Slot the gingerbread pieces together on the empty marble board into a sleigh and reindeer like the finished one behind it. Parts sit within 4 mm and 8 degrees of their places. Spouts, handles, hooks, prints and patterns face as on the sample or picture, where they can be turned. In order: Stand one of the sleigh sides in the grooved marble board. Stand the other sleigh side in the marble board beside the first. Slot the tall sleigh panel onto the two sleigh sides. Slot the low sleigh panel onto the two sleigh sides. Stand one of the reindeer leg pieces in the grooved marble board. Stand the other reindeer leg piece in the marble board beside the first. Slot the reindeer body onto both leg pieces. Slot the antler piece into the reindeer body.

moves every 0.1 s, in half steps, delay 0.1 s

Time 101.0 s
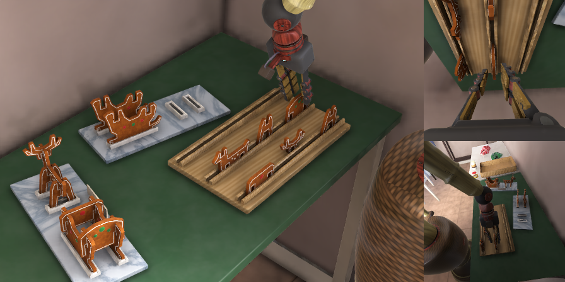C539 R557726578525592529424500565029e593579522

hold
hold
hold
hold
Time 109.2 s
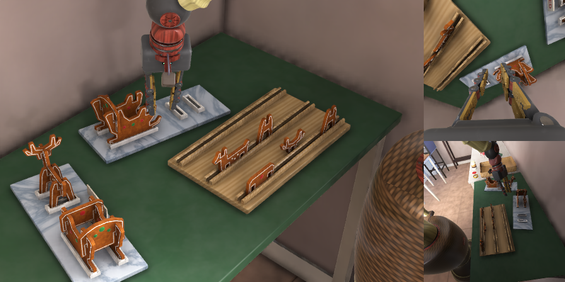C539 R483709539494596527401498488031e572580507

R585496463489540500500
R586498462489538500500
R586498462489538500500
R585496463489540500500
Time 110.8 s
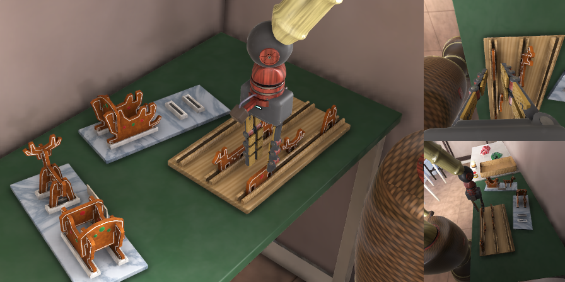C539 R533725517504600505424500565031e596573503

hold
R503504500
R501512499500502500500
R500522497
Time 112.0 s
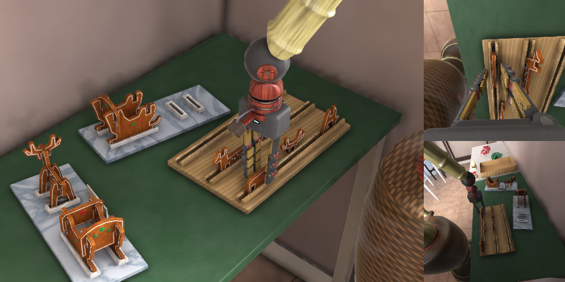C539 R533732516504600505424500565031e590577503

R500498500500500500477
Re484494504
hold
hold
R506496500
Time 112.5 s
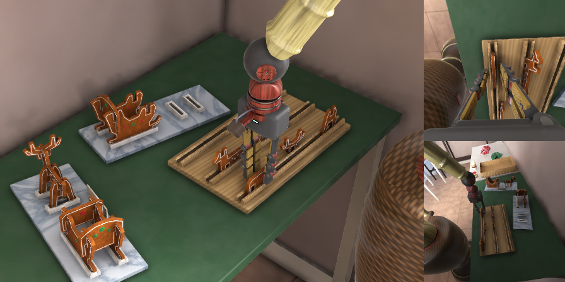C539 R533732516504600505424500565028e589576503

hold
hold
hold
hold
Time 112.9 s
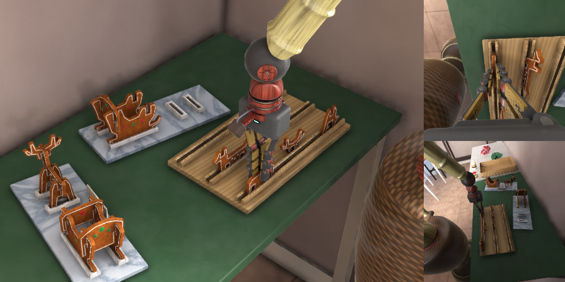C539 R533732516504600505424500565007e589576503

hold
R503484500
R501468501
R497442503500498500500
R492426508500494500500
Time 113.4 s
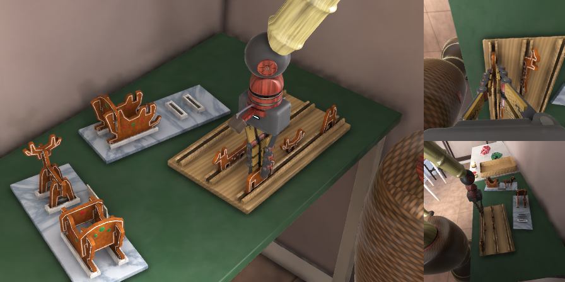C539 R533729516504600505424500565007e591575503

R479416518500486500500
R465418530500478500500
R451434541500470500500
R443454545500466500500
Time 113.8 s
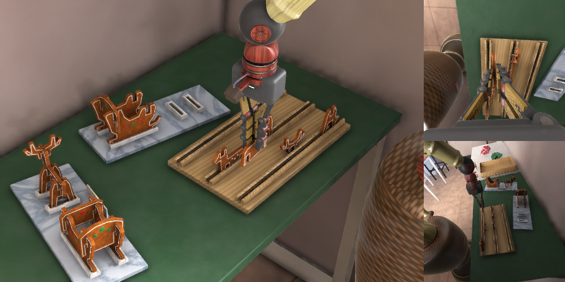C539 R527713520503600506417500556007e598570503

R439476550500462500500
R435490551500460500500
R436498552500460500500
R434498552501460501500
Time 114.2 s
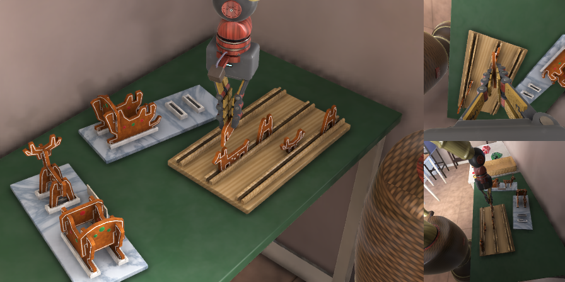C539 R514709530502600506405500532007e592571506

R435496551501460501500
R435496551501460501500
R435498551501460501500
R434500552501460501500
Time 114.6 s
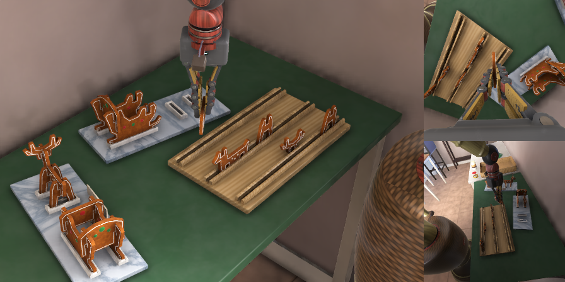C539 R500709541500600506400500505007e582575511

R435502551501460501500
R436502552500460503500
R436502552500460503500
R436502552501460501500
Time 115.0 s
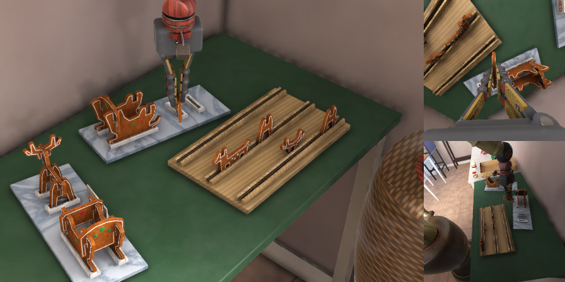C539 R486710551498600506403500477007e572581517

R435500551501460501500
R438502548501462501500
R446502542500466503500
R456504535500472503500
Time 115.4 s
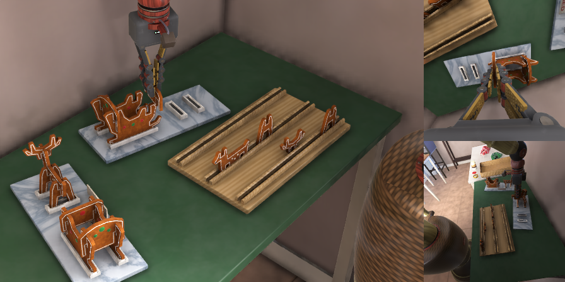C539 R473712561497600506413500451007e563588523

R472502525501480501500
R484500516501488501500
R494498506
hold
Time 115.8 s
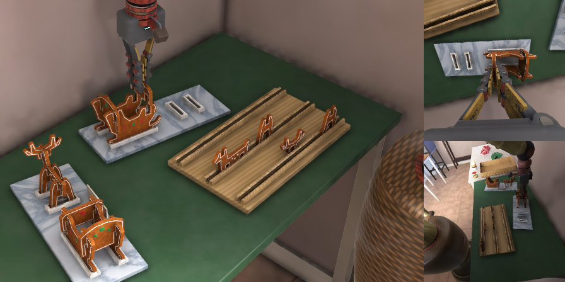C539 R467713566496600505420500441007e558593527

hold
hold
R501500501
R501502501
R503502500
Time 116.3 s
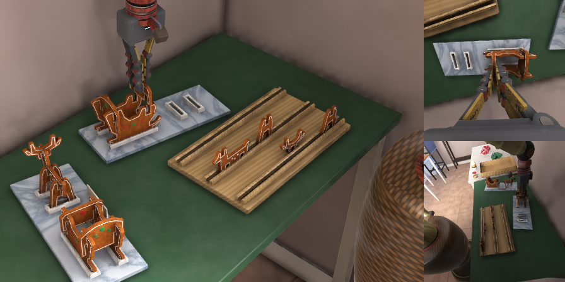C539 R467713566495600505420499441007e557594527

R503500500
R503504500
R504508501
R504514501
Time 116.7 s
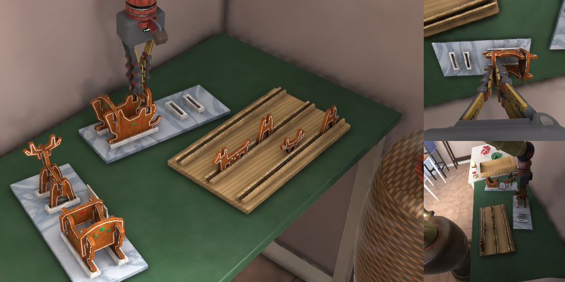C539 R467714566495600505419499441007e557594527

R503516500
R503520500
R503522500
R503524500
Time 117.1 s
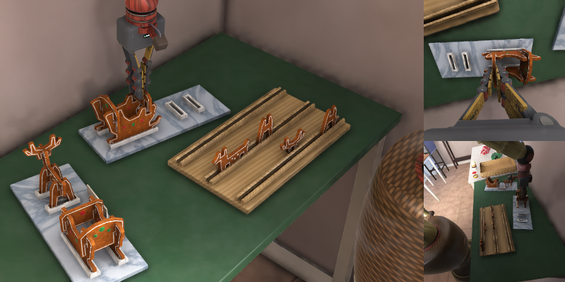C539 R467718566495600505419499441007e556596528

R503522500
R504516499
R504512499
R503508500
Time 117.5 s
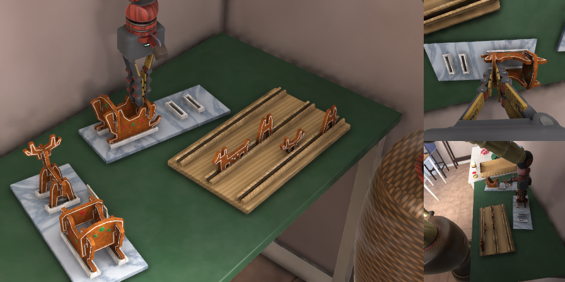C539 R467723566495600505419499441007e554598528

R501506501
hold
hold
hold
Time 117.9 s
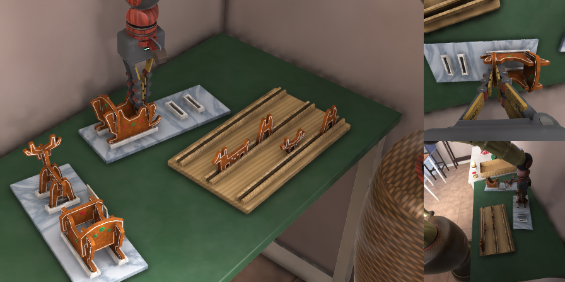C539 R467725566495600505419499441007e554599528

hold
hold
R503496500499500501525
hold
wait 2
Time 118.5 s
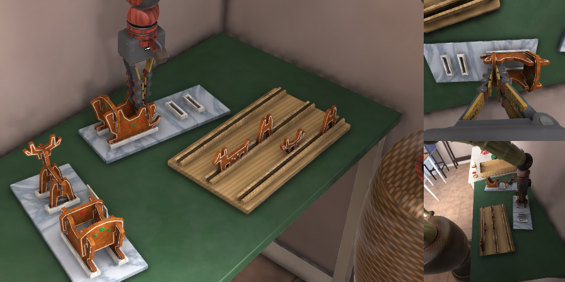C539 R467725566495600505419499441007e554599529

hold
hold
hold
hold
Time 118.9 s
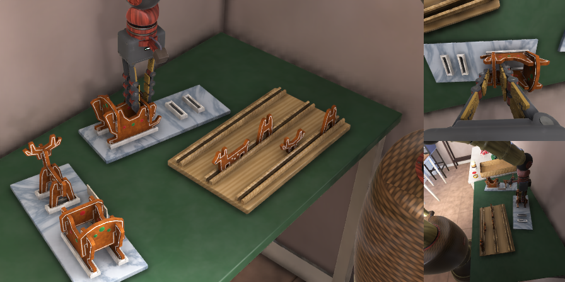C539 R467725566495600505419499441030e554599529

hold
hold
R504490499
R504476499
R504460499
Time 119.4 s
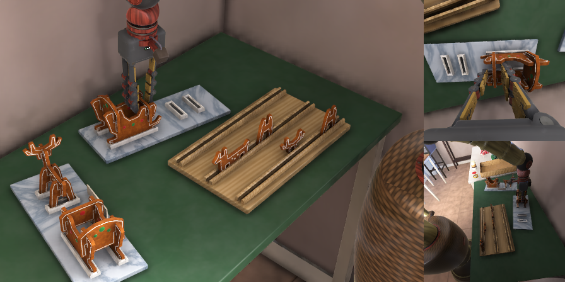C539 R467725566495600505419499441032e554599529

R506448500501502501500
R514450500501506501500
R527466496504514501500
R544482493504522501500
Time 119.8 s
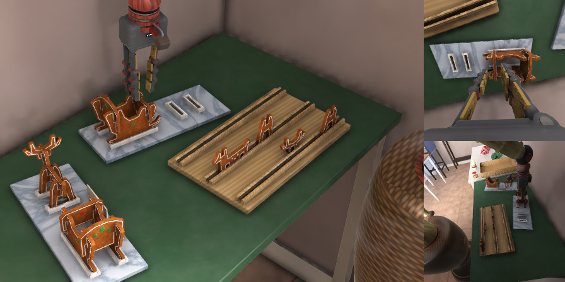C539 R468716566494600506418498443032e557594527

R555492490506528503500
R564494490507534504500
R571498489508538503500
R574496489508540503500
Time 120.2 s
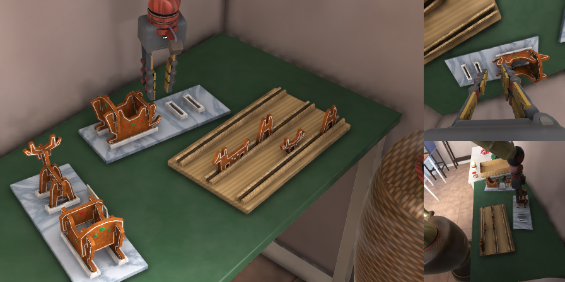C539 R479715564494599512408498461032e565588524

R574498489508538503500
R574498489510538501500
R574498489508540500500
R574496489510540499500
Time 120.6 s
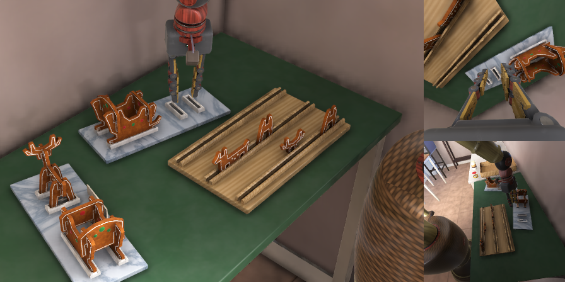C539 R494715562496598519401498487032e574582519

R574498489510540499500
R572498487508540497500
R572500487508540497500
R574500489508540497500
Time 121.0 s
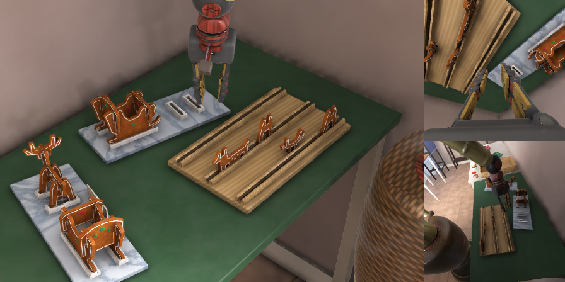C539 R508715559503597525401499515032e580578515

R576502489508540497500
R575502487510538496500
R574502489508538494500
R569502487508538494500
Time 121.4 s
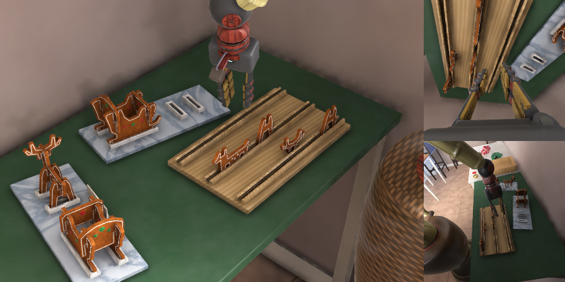C539 R523716557512595530409499541032e586577512

R565500489506536494500
R558502490506530494500
R547502493504524496500
R530500496503516497500
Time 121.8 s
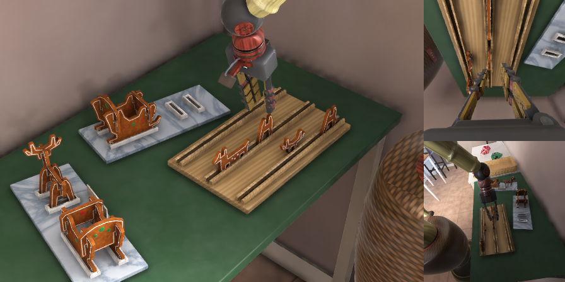C539 R535717555522593530421499561032e588576511

R514498497
hold
R503498500
R503498500
hold
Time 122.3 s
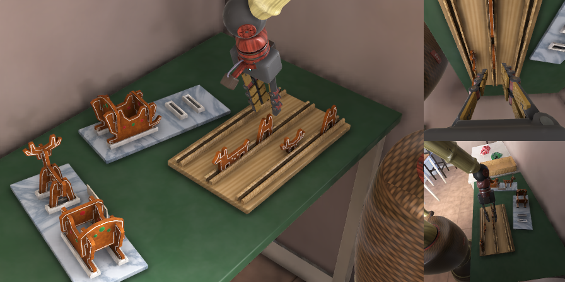C539 R537717554525592529424500565032e589576511

hold
R503508500
R503520500
R503534500
R501540501
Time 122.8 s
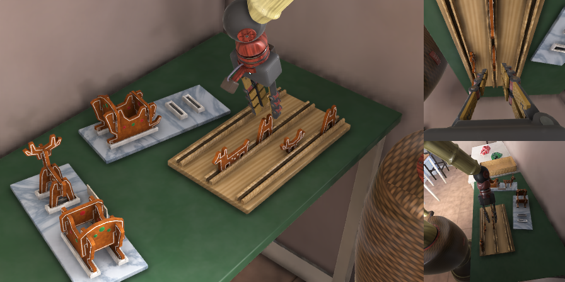C539 R537720554525592529424500565032e588577511

R503540500
R500532500
R503520500
R503512500
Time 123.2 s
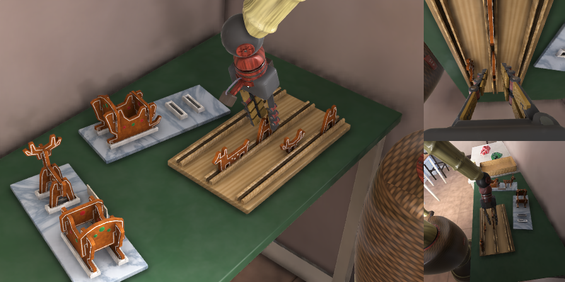C539 R537728554525592529424500565032e583581513

R503504500
hold
hold
R503498500500500500476
hold
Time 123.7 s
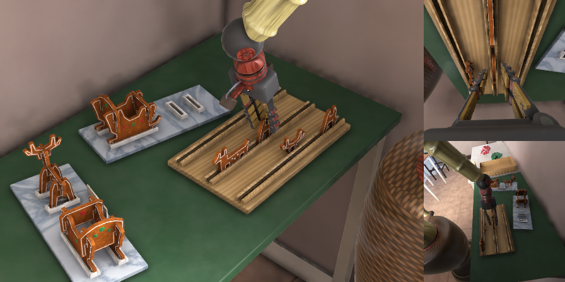C539 R537730554525592529424500565032e582582513

hold
hold
R503496500
hold
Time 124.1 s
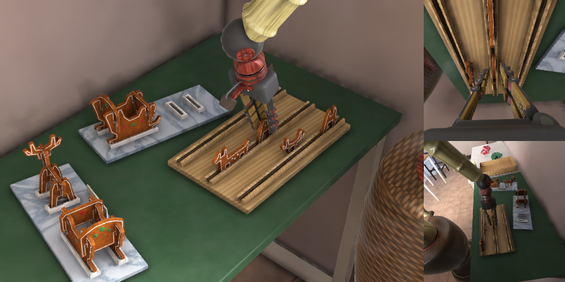C539 R537730554525592529424500565024e581582513

hold
hold
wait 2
R503486500
R503474500
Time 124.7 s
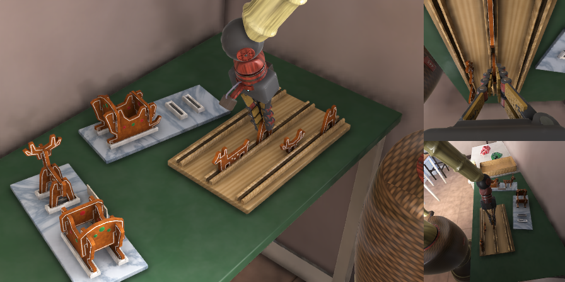C539 R537730554525592529424500565006e582582513

R500462500
R497460503500496500500
R487472510500488500500
R477486514500480500500
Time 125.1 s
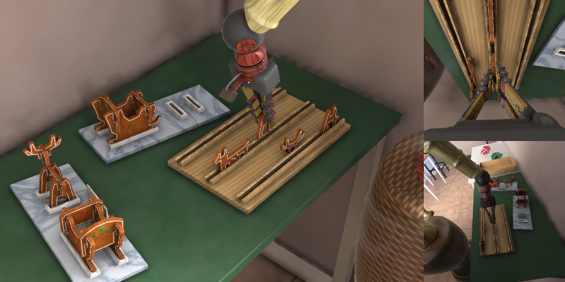C539 R537724554524592530423500564006e585579512

R466496520500472500500
R458496523500466500500
R453496527500462500500
R452496528500460500500
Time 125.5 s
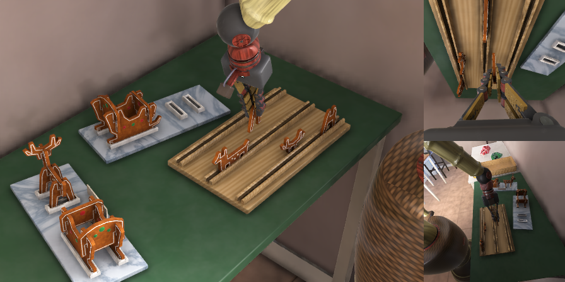C539 R530722558519592533413500550006e584579512

R451496527501460501500
R451496527501460501500
R451496527501458501500
R449496528501458501500
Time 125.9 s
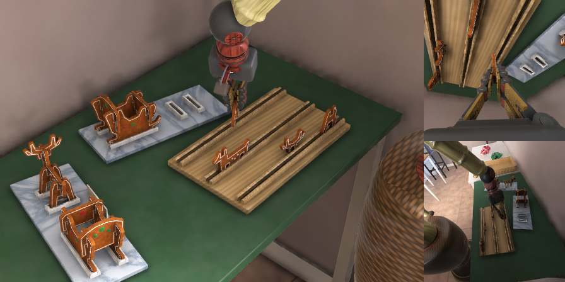C539 R519722563509592538403500524006e581581514

R451498527501460501500
R451500527500460500500
R451500527499460501500
R449502528500458503500
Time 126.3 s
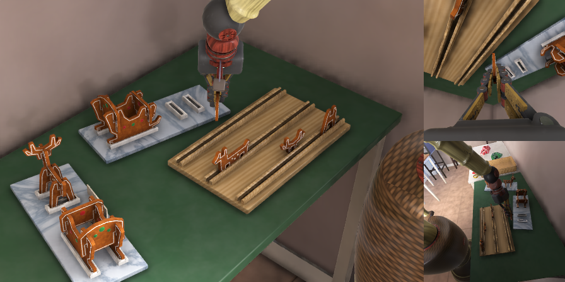C539 R509723569498592539400500495006e578582516

R451502527501458501500
R452502525501460501500
R452502525500460500500
R452502525499462501500
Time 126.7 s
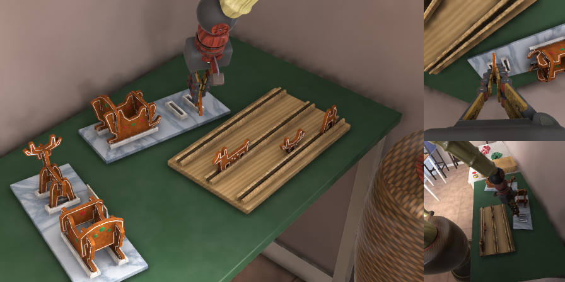C539 R498724574487592537406500467006e575584520

R458502523500464503500
R465502518501470501500
R479502513501478501500
R489502508500488500500
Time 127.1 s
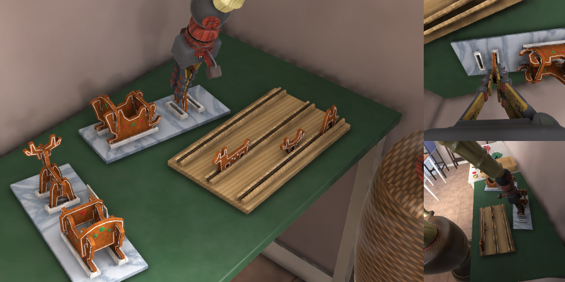C539 R489725579478592533416499445006e571585525

R496500504
hold
hold
hold
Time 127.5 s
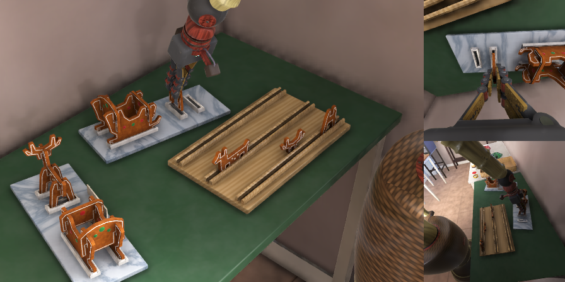C539 R487726580476592531420500441006e570586526

R503500500499498501500
R503502500
R506504500
R506504500499500501500
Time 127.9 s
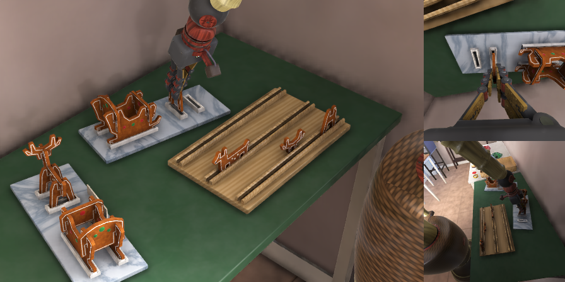C539 R487726580476592531420499440006e570586527

R506506500
R503508500
R503510500
R501510499
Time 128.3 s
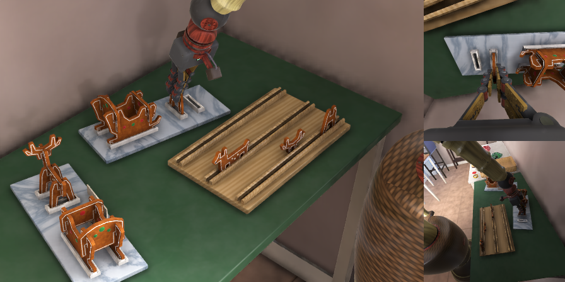C539 R487728580475592530420498440007e569587527

R503510500
R503504500
R503500500
hold
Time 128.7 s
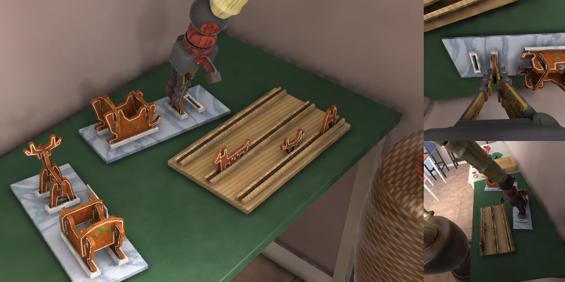C539 R487731580475592530420498440006e569588528

hold
R503498500500500500525
hold
hold
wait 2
